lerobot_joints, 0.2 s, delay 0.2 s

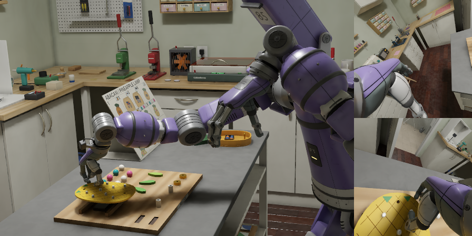R joints 80 23 -26 54 8 -96 72, 638 -356 923, -5 15 -99, 30 -94 -16, 22, tips 16 21 107, 17 70 108, 6 45 63, -11 43 56. L joints 107 59 -40 124 79 -110 54, 427 235 1220, 0 0 -100, -100 0 0, 96, tips 15 12 123, 21 -106 124, 4 -106 125, -13 -107 122. Torso joints 458. Base. Camera 954 1235 1569, -35 -90 -26, -93 37 -4
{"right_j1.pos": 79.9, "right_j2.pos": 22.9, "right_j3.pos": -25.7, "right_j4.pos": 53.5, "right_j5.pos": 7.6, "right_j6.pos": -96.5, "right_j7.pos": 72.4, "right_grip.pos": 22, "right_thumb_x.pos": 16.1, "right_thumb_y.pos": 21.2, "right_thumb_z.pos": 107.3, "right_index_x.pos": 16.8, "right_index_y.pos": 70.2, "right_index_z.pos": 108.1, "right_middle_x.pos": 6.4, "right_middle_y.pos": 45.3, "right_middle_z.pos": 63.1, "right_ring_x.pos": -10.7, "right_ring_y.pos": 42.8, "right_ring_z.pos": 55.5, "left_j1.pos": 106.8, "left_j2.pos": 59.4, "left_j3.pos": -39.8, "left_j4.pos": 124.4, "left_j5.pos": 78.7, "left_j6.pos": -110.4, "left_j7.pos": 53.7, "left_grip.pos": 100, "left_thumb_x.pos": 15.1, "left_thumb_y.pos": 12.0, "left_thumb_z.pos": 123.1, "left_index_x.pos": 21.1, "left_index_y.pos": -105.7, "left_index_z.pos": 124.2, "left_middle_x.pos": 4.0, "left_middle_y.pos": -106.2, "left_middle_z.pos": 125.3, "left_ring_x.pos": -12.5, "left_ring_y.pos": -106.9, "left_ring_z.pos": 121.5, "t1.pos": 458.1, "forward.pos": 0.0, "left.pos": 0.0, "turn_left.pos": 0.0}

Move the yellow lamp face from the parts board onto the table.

{"right_j1.pos": 61.4, "right_j2.pos": 37.7, "right_j3.pos": -15.3, "right_j4.pos": 85.1, "right_j5.pos": 15.4, "right_j6.pos": -107.6, "right_j7.pos": 69.7, "right_grip.pos": 6, "right_thumb_x.pos": 17.4, "right_thumb_y.pos": 33.1, "right_thumb_z.pos": 103.2, "right_index_x.pos": 18.8, "right_index_y.pos": 57.8, "right_index_z.pos": 103.4, "right_middle_x.pos": 6.4, "right_middle_y.pos": 45.0, "right_middle_z.pos": 63.4, "right_ring_x.pos": -10.8, "right_ring_y.pos": 42.8, "right_ring_z.pos": 55.4, "left_j1.pos": 106.8, "left_j2.pos": 59.5, "left_j3.pos": -39.8, "left_j4.pos": 124.5, "left_j5.pos": 78.7, "left_j6.pos": -110.3, "left_j7.pos": 53.7, "left_grip.pos": 100, "left_thumb_x.pos": 15.1, "left_thumb_y.pos": 12.0, "left_thumb_z.pos": 123.1, "left_index_x.pos": 21.1, "left_index_y.pos": -105.7, "left_index_z.pos": 124.2, "left_middle_x.pos": 4.0, "left_middle_y.pos": -106.2, "left_middle_z.pos": 125.3, "left_ring_x.pos": -12.5, "left_ring_y.pos": -106.9, "left_ring_z.pos": 121.5, "t1.pos": 458.1, "forward.pos": -0.3, "left.pos": 0.0, "turn_left.pos": 0.0}
